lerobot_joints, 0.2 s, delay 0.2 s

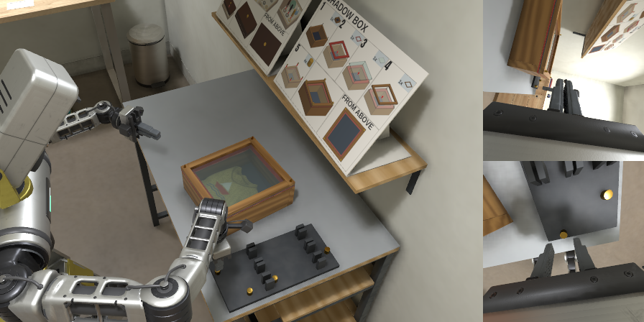R joints 95 26 -108 91 -85 75 -124, 466 -97 879, -1 0 -100, 13 -99 0, 35. L joints -30 43 33 108 -46 56 9, 387 350 961, 70 -71 -4, 3 -2 100, 4. Torso joints 388. Base. Camera 341 -751 1945, 20 67 -72, 96 -28 0
{"right_j1.pos": 95.5, "right_j2.pos": 26.2, "right_j3.pos": -107.7, "right_j4.pos": 91.0, "right_j5.pos": -85.0, "right_j6.pos": 75.0, "right_j7.pos": -123.9, "right_grip.pos": 32, "left_j1.pos": -29.6, "left_j2.pos": 42.9, "left_j3.pos": 33.2, "left_j4.pos": 107.8, "left_j5.pos": -46.3, "left_j6.pos": 56.2, "left_j7.pos": 9.0, "left_grip.pos": 3, "t1.pos": 387.9, "forward.pos": 0.0, "left.pos": 0.0, "turn_left.pos": 0.0}

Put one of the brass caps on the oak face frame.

{"right_j1.pos": 95.0, "right_j2.pos": 25.6, "right_j3.pos": -109.4, "right_j4.pos": 90.2, "right_j5.pos": -85.2, "right_j6.pos": 73.0, "right_j7.pos": -124.2, "right_grip.pos": 32, "left_j1.pos": -27.5, "left_j2.pos": 45.8, "left_j3.pos": 34.2, "left_j4.pos": 101.0, "left_j5.pos": -42.7, "left_j6.pos": 64.7, "left_j7.pos": 7.1, "left_grip.pos": 6, "t1.pos": 388.4, "forward.pos": 0.1, "left.pos": 0.0, "turn_left.pos": 0.0}
